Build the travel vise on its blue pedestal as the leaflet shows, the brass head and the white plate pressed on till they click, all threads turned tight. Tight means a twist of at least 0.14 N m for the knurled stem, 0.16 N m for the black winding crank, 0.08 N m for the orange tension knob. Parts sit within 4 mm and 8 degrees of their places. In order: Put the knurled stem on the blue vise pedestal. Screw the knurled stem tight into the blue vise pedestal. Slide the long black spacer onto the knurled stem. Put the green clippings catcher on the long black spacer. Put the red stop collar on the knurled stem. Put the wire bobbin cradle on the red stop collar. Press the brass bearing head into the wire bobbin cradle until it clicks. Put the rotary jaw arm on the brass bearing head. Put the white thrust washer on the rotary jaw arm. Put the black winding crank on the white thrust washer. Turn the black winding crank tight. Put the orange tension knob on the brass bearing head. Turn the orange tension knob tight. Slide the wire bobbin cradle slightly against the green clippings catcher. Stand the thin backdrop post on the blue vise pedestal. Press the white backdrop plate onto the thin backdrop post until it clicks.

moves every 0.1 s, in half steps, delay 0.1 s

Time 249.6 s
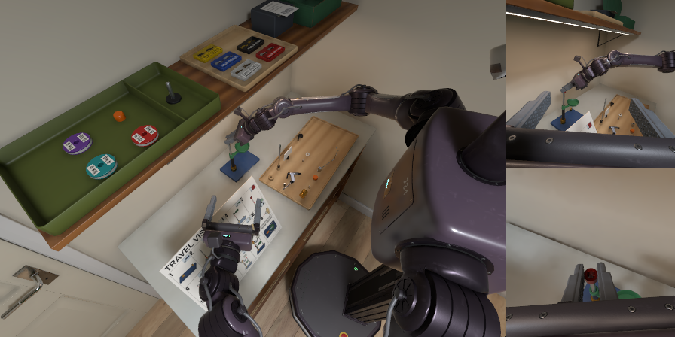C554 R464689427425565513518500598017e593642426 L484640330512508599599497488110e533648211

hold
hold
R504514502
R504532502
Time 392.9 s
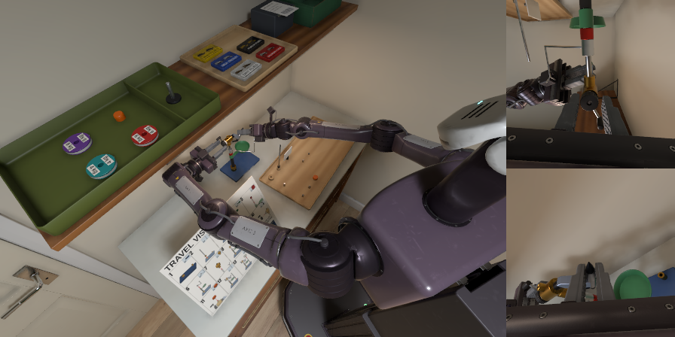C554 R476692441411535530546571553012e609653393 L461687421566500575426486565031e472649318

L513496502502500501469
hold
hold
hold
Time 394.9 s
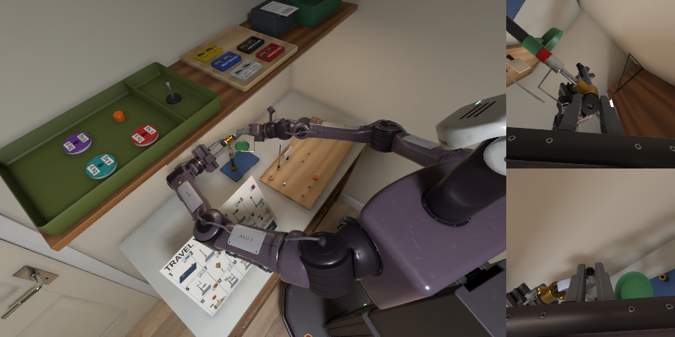C554 R476692442411534531546572552012e608653393 L462687422566500575455420540024e470652312

L507494497510500509500
hold
hold
R509502494499498497510 L508496496502498501500
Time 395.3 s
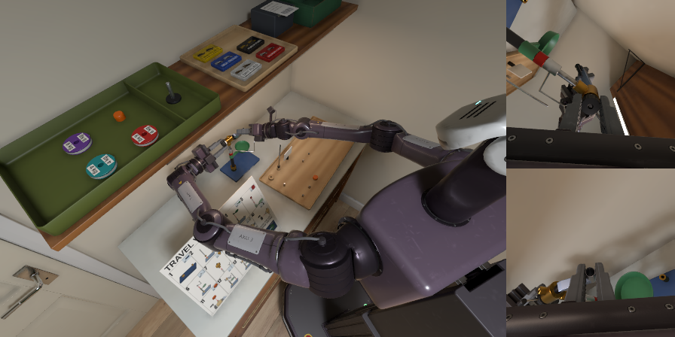C554 R476692442411534531546572552012e609654393 L462687422566500575459416536024e470652311

hold
hold
hold
hold
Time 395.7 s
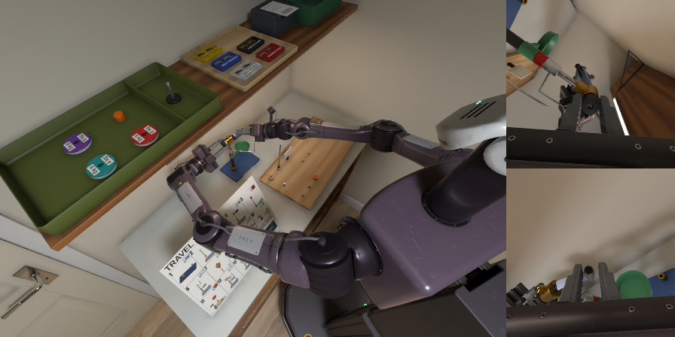C554 R477692442411535531546572552022e609654393 L462687422565500576459416535024e470652311

hold
L508496496
hold
hold
L508496496494502491500
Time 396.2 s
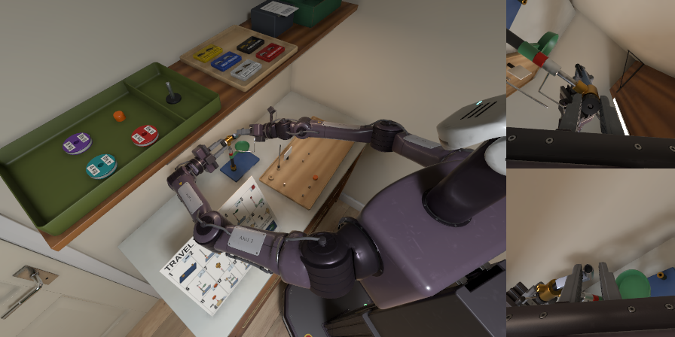C554 R477692442411535530546571553022e609653393 L462687422565500576459416535024e470653311

L508496496487502484500
L508496496481500478500
L508496496477500473500
L508496496477500473500
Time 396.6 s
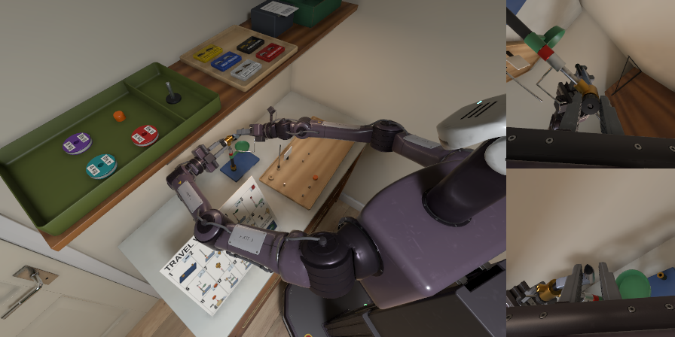C554 R477692442411535530546571553022e609653393 L462687422565500576448427545024e470652312

L508494496480500477500
L507494497487500484500
hold
hold
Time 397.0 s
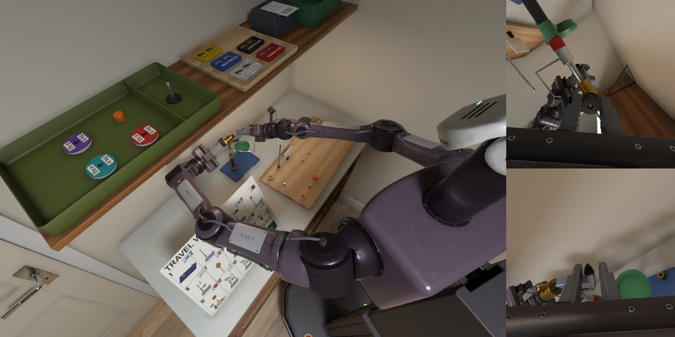C554 R477692442411535530546571553022e609653393 L462687422565501576439442553024e471652314

R504498498500500500478
hold
hold
hold
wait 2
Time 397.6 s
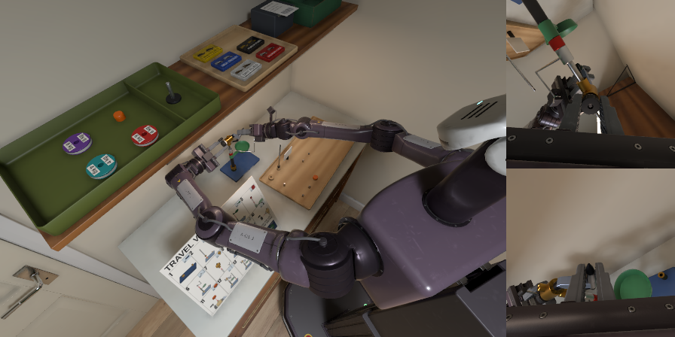C554 R476692441411535530546571553012e609653393 L462687422565501576439442553024e471652314

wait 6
L505494496503500499510
L505494496503500499509
hold
hold
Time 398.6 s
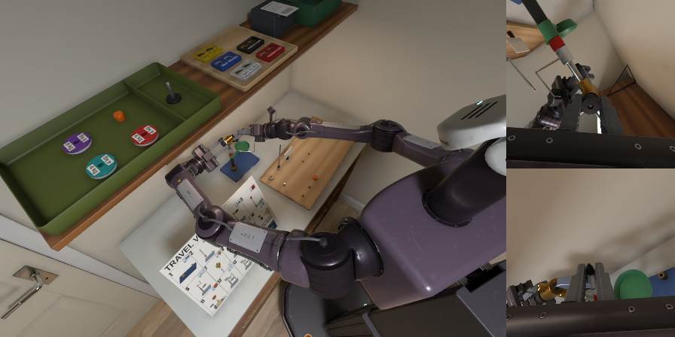C554 R476692441411535530546571553012e609653393 L462687422566500575439441553029e471651314

hold
hold
hold
hold
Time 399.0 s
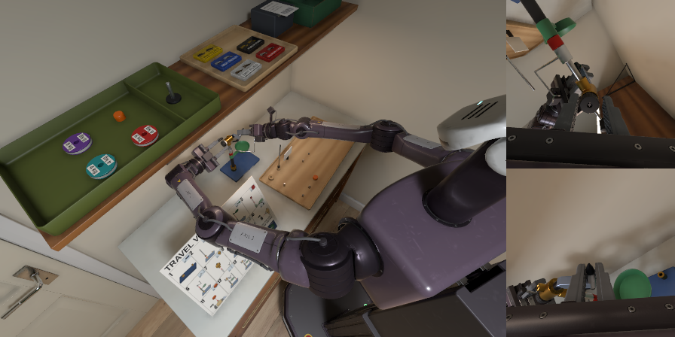C554 R476693441411535530546571552012e609653393 L462687422566500576439441553033e471652314

hold
L493496481
L479496464
L465496448501502503500
L464494442504504505505
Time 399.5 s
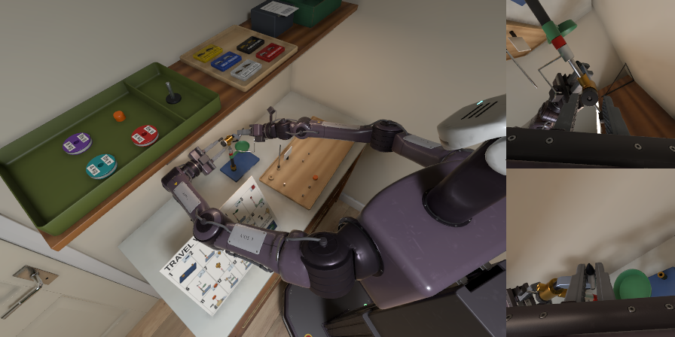C554 R476692441411535530546571553012e608653393 L458687417566500575439441553033e470651312

L484486456510508514500
L511482473513512523508
L526480486516516530500
L533482491516516530507
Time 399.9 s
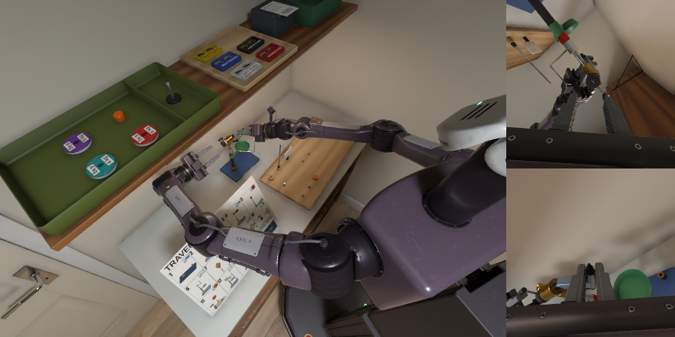C554 R476692441412535530547571553012e609653393 L455684409571503571452429552041e466647307

L538482494517516528500
L542486492517516528500
L549490492517516528500
L552492491517516528504
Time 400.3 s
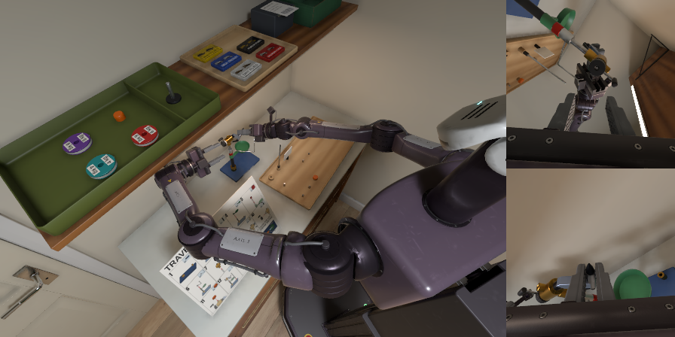C554 R476692441411535530546571553012e609653393 L462682408577512562476415546042e464642304

L559494492517516528500
L563496492516514530500
L566498492516514530500
L569500491517516528500
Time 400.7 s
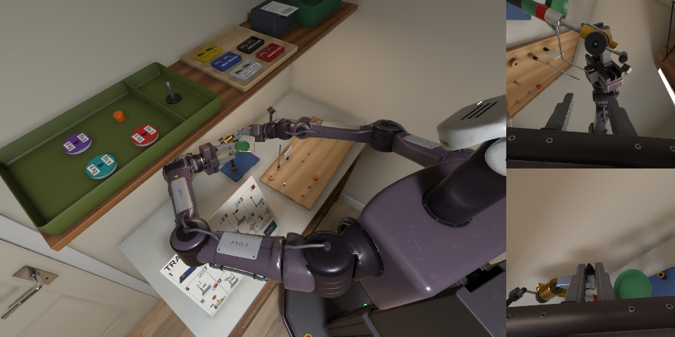C554 R476692441412535530546571553012e609653393 L475681407580522555501407536046e461638299

L573500492517518528500
L573502492516516530500
L572502493516516530500
L570502492517516528500
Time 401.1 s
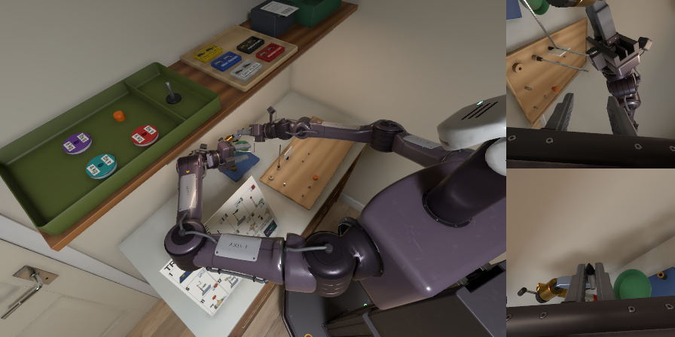C554 R476692441412535530546571553012e608653393 L490682405581534548526406522046e460634296

L570500492517516528500
L570502492517516528500
L570502492517516528500
L570502492516516530500
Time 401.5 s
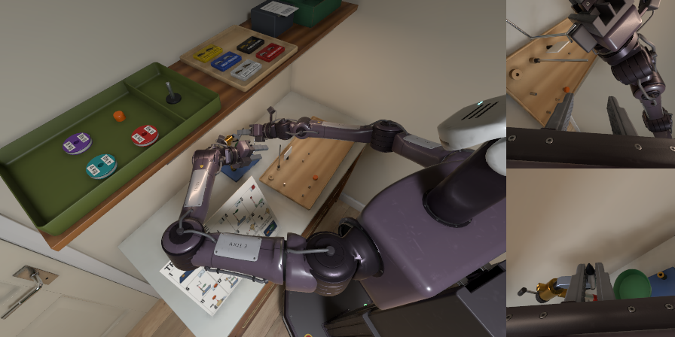C554 R476692441412535530547571553012e608653393 L505683404578545544548412505046e459630296

L569500494516514530500
L569502494517514528500
L570502492517516528500
L569502494516516530500
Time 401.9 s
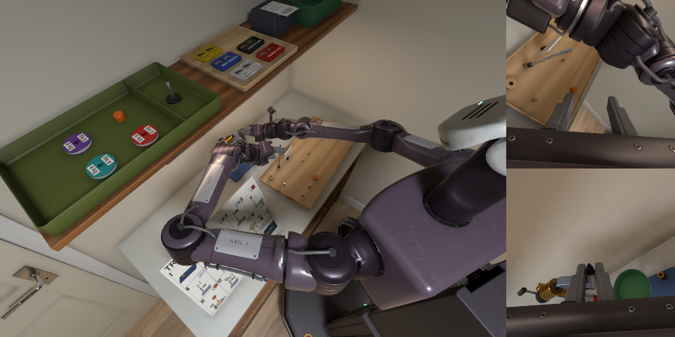C554 R476692441412535530547571553012e608653393 L520684403571557542566426488046e460628297

L569502494516516530500
L568502495517516528500
L567510494517516528500
L567516494517516528500
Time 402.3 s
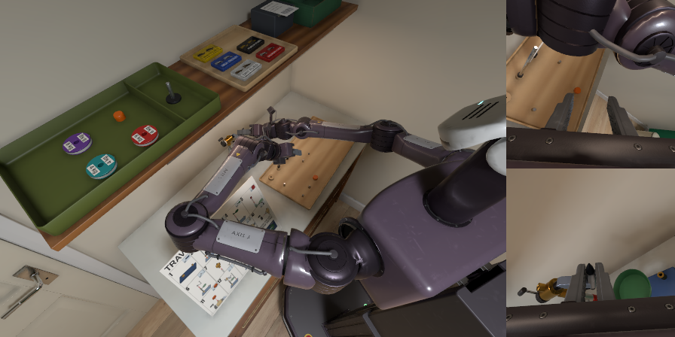C554 R476692441412535530547571553012e608653393 L535685402562567541578445470046e461625304

L564528495517514528500
L558544496516514530500
L551566496515516527500
L543584498515514525500
